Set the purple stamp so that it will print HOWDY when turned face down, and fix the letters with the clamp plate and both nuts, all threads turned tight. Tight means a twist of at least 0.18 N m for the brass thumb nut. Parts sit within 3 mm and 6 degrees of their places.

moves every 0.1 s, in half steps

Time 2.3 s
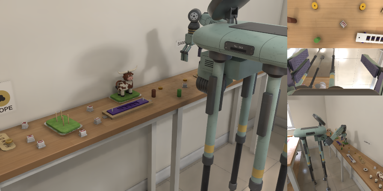C524 R566624661500600500576500566120e645597632

R500500500500500500460
R485504486500496500460
R461508466500492500460
R435514444500482500500
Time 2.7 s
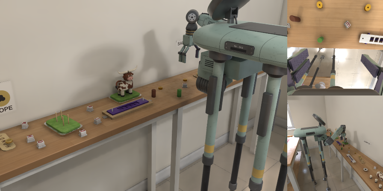C524 R561625656500600501573499569119e644596634

R415518426500470500500
R407520417499456502460e435494564
R405520413499444502460e415504579
R405522413499438502460
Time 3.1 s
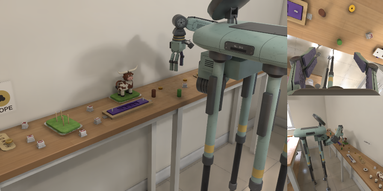C524 R541630638500600501545499589088e630594646

R405522416497436500460
R405520416497436500462
R402522414499434502500e368480546
R404522415499434502500e366480532
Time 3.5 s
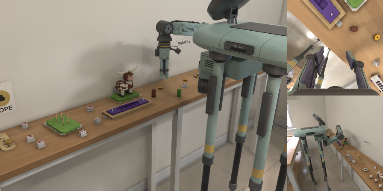C524 R521635620501600501498499600051e604591659

R404520415499432502500e356486522
R407518417499436502500e344516525
R409520419499438502500e340530517
R409522419499436502500e348524496
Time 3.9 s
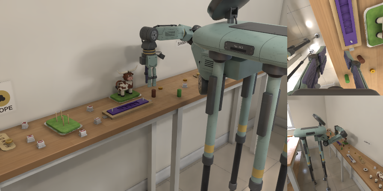C524 R502639602501600500453500588046e570592663

R404520415499434502500e354516478
R402520414499434502500e360514463
R403522417499436502500e369518454
R403522417498434503500e377526447
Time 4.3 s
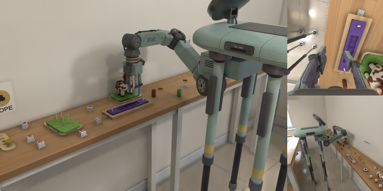C524 R481643584501600500417501556046e540595655

R402520414498432503500e382528437
R405522416500436503500e393528429
R403522417500434503500e399530421
R403522417499434502500e410530417
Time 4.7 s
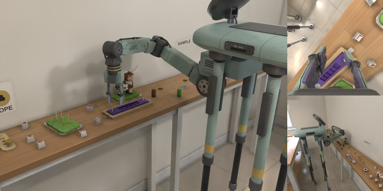C524 R461648566501600500401501510046e516601639

R404522418499436502500e419532411
R403522417499436502500e431518403
R403522417498436503500e438516396
R404522418499442504500e445520391
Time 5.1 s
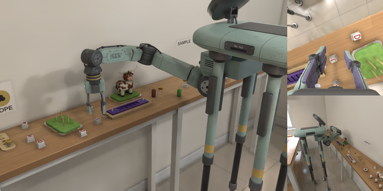C524 R441652547501600500407501464046e500605617

R411526425500452503500e455526391
R427530437500464503500e467528408
R450536460500476503500e482524441
R472530481499488504500
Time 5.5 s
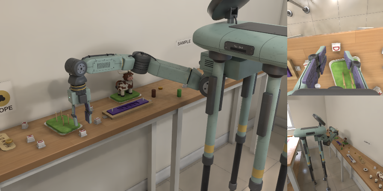C524 R428658536501600500418501443046e492611598

R486516495499496502500
hold
hold
hold
hold
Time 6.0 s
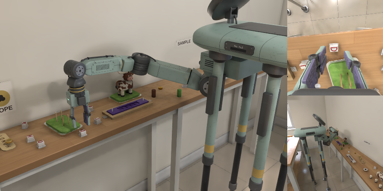C524 R427660535501600500418500443046e492612596

R504508501499488502500
R507518500500478503500
R506530499499482502500
R503538500500494500500
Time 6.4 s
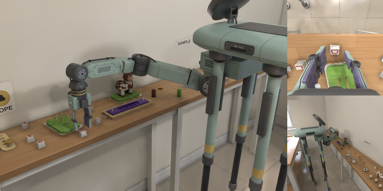C524 R428664535499600500425499434046e492614599

R502538501
R500530500500500500474
R500518500
R500510500
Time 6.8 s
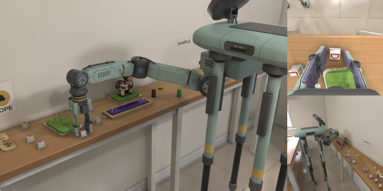C524 R428670535499600500425499434046e491618600

hold
hold
hold
hold
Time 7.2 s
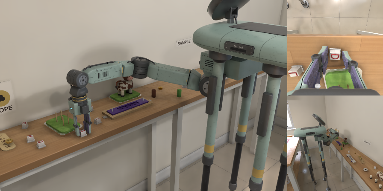C524 R428670535499600500425499434032e491618600

hold
hold
hold
R503466502500514500500e504476498
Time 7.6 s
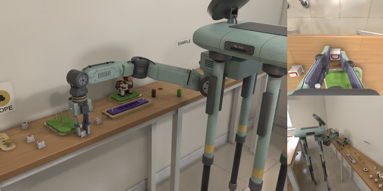C524 R428669535500600500424500435024e491618600

R510430507500534500493e509456502
R530406523500558500504e521444528
R556406542498580499500e530444557
R579430562498590499500e545448589
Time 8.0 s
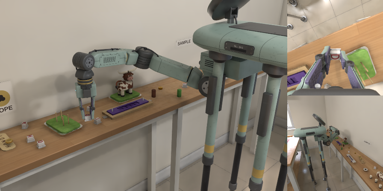C524 R436650542498600499403498477024e495607606

R597456573500594497500e556452602
R607480581500594497500e568460609
R610494580498594496500e569482607
R610500583498596496500e575496604
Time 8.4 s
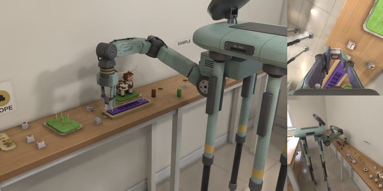C524 R459646559498600499411499546024e509599629

R609500582499596494500
R607500581499596494500e585502589
R610500580500596497500e596502585
R605502579500594497500
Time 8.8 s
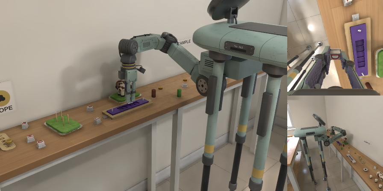C524 R482646576498600500462500592024e528598649

R597502573500590497500e601508566
R578500556500570497500e577516548
R553502540500544497500
R527502520500522497500
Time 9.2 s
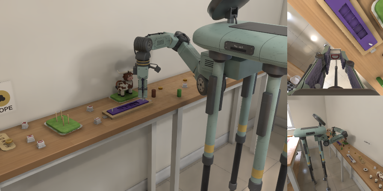C524 R496647587499600500506501600024e547599660

R508500506500508497500
hold
hold
hold
B500502500
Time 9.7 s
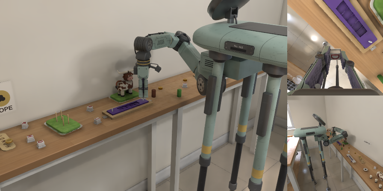C524 R497647587500600500507500600024e548599661

B501506500
B501510500
B502515500
B502519500
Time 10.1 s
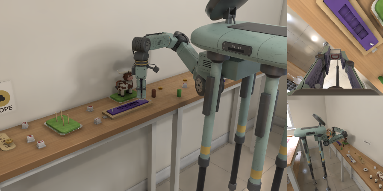C524 R493646585500600499507501600024e544599659

B503523500
B503526500
B504530500
B504532500
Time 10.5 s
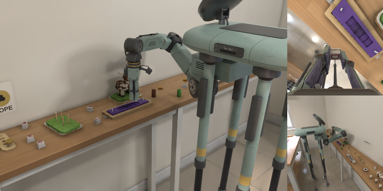C524 R484647579500600499507501600024e535599652

B504535500
B504537500
B505540499
B505542499
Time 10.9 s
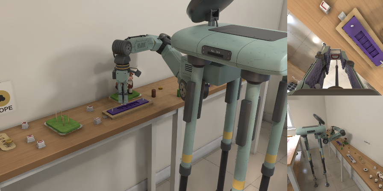C524 R471646570500600499507501600024e522599643

B505543500
B505544500
B506545500
B506545500
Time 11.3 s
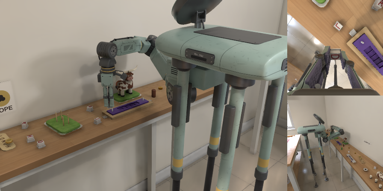C524 R455646559500600499507501600024e506599633

B505544500
B505543500
R501500498 B505542500
B505540500
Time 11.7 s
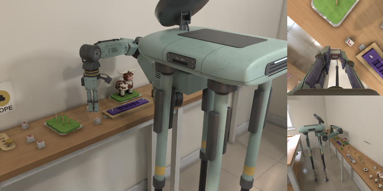C524 R439647548500600500507500600024e491599622

B505539499
B504536500
B504533500
B504529500
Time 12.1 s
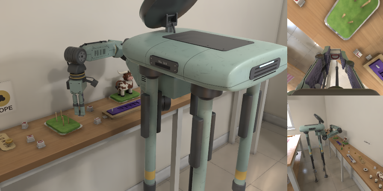C524 R426647539500600500507500600024e477599613

B503526500
B502523500
B502519500
B502515500
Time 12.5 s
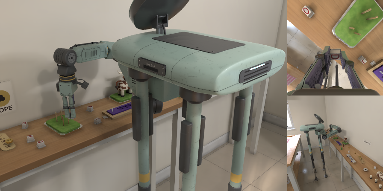C524 R418647534500600500507500600024e469599607

B502511500
B501507500
hold
hold
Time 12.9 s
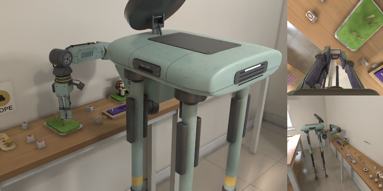C524 R415647532500600500507500600024e466599605

hold
hold
hold
R520500523500514500500
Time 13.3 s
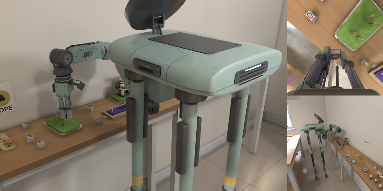C524 R415647532500600499507501600024e466599606

R543504550500534500500
R562506574500558500500
R571508586500578497500e640498523
R576508592500590497500e660494510
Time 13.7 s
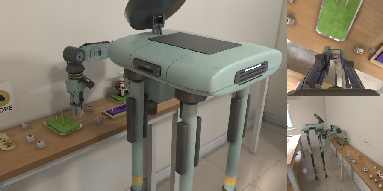C524 R427648546500600499546501589024e489600611

R579508595501596498500
R581508596501596498500
R581508596500596497500
R579508595500594497500
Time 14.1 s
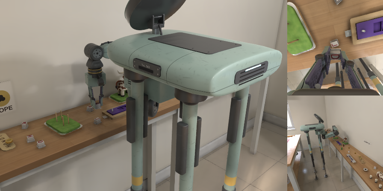C524 R444650567499600498593501537024e524602608

R577510593502592497500e628498439
R579510595502594497500e616494429
R576508592501594498500e600496427
R572514587501592498500e582496431
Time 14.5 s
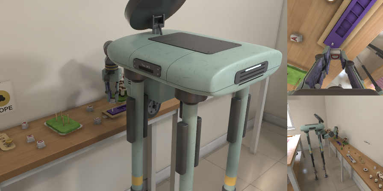C524 R460652587499600499595500469024e550602594

R565522579502588497500e560492440
R544530555502566497500e533492462
R523532530501542498500e517496480
R508522513500522500500
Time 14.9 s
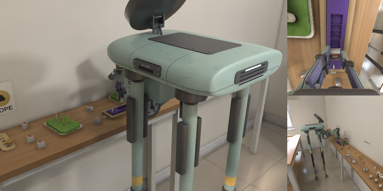C524 R471658599500600499567499426024e559602585

hold
R500500500
hold
hold
R500500500
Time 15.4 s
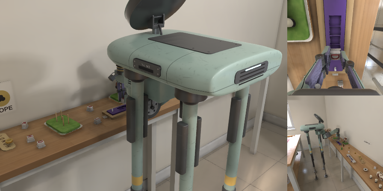C524 R471659599500600499565499424024e560602584

R503504500502500501500
R503518500
R500530500
R500528500
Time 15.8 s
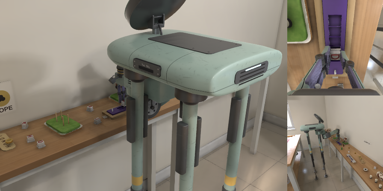C524 R471663599500600499565500424024e561603584

R500520500
R500514500
R500510500
R500508500
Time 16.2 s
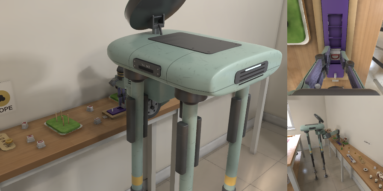C524 R471666599500600500565500424024e561605585

R500508500
hold
R500502500
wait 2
R500500500500500500510
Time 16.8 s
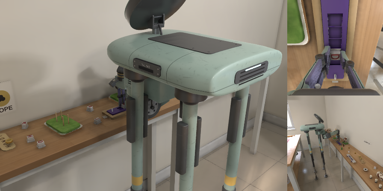C524 R471666599500600500565500424024e561605585

R500498500500500500508
hold
hold
hold
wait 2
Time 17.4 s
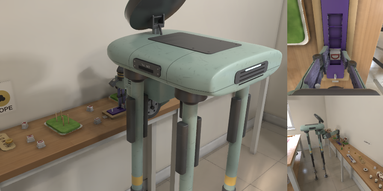C524 R471666599500600500565500424032e561605585

R500474500
R497448498500498500513
R482428491500492500500e482466501
R459424484500482500500e462460517
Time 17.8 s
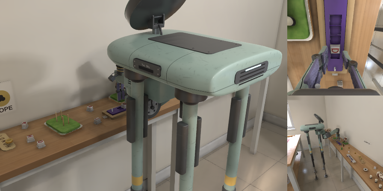C524 R470657599499600500567500426039e559601585

R424438471502464501500
R398458459503446502500e405502583
R385480453503434502500e383518595
R383494452503430502500e375508579
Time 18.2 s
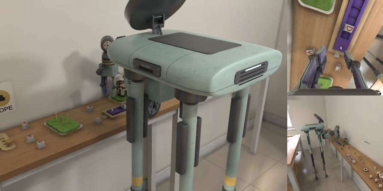C524 R450647591498600501589502454045e540599599

R380500450505428504500e369498561
R380500450505426504500e365496546
R379500451505426504500
R382502454506428502500
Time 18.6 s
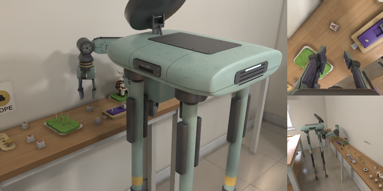C524 R425646580496600503600504507045e511599610

R382502454506426502500
R379500451508426503500e366504499
R383500452508428503500e374504488
R383500452509428502500e376508479
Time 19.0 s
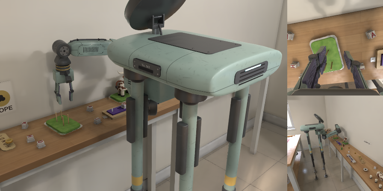C524 R399646569493600505581503558045e481600610

R380502453509426502500e377512470
R380504453509426502500e384512461
R380506453509426502500e388514453
R385514456510430500500e398516449
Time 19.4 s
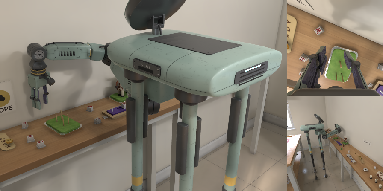C524 R374647559491599507540498592045e455602602

R391530458512432501500e408522449
R408546466509440502500e427530457
R440552480506456502500
R472548494506474502500
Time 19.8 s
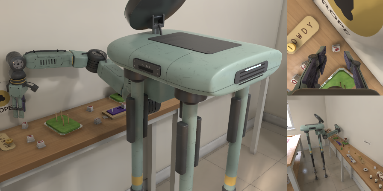C524 R355655551489599508498492600045e439608592

R493530502503488502500
R499510502
hold
R502500501500500500500
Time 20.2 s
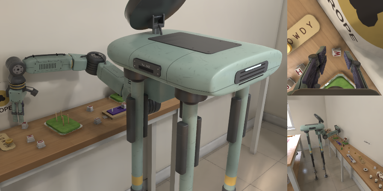C524 R354659551487599509492490599045e438610592

R500502503500500500489
R502506511504500501500
R504514518507500500500
R505528514
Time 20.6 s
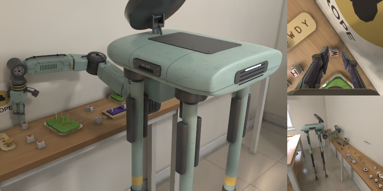C524 R355661553487598512492487599034e439610593

R502540507
R500538500
R500530500502500501485e500508503
R500518500e502500501
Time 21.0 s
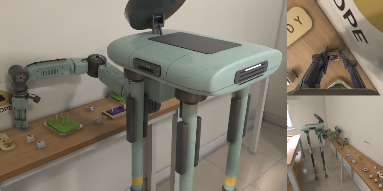C524 R355669554487598513492486599033e439614594

R500508500
hold
hold
hold
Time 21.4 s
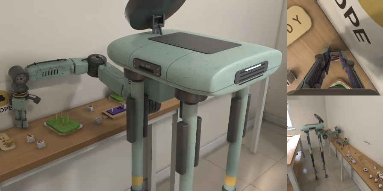C524 R355669553487598513492486599025e439613594

R500502500498500499493
R500502500498500499504
R500502500500500500500
hold
